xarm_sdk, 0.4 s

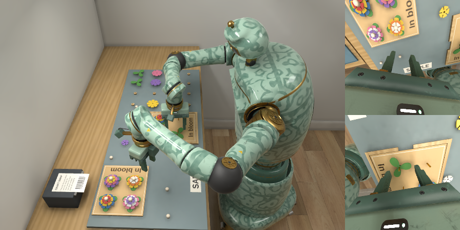R 445 67 62, -1 1 -100, 100 8 -1, 63. L 532 319 139, -3 -1 -100, -48 -88 3, 39. Base. Camera 407 907 924, 4 -73 -68, -100 -4 -2
right.set_servo_cartesian([444.5, 66.8, 61.5, -179.2, -0.4, 94.4])
right.set_gripper_position(488)
left.set_servo_cartesian([531.6, 319.2, 139.5, 178.3, 1.3, -28.9])
left.set_gripper_position(298)
base.move(0.0, 0.0, 0.0)

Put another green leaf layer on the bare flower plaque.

right.set_servo_cartesian([490.7, -9.3, 80.8, -179.1, -0.2, 93.2])
right.set_gripper_position(505)
left.set_servo_cartesian([532.1, 318.9, 139.7, 178.4, 1.2, -28.9])
base.move(0.1, 0.3, 0.0)
